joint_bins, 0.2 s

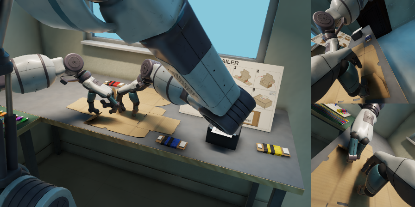R joints 44 30 -59 90 66 -56 -35, 591 5 23, 0 0 -100, 23 97 0, 51, tips 22 23 153, 30 95 155, 6 93 154. L joints 22 35 -35 103 68 -64 -49, 509 81 34, 3 -10 -99, -18 98 -11, 26, tips 25 -26 134, 25 -90 135, 8 -54 93. Torso joints 566. Base. Camera -349 -413 575, 86 26 -44, 31 -95 5

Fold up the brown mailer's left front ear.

128 128 128 128 128 128 128 126 128 128 128 128 128 128 128 128 128 128 125 126 125 125 130 127 58 128 128 128 128 128 128 128 128 128 128 128 128 128
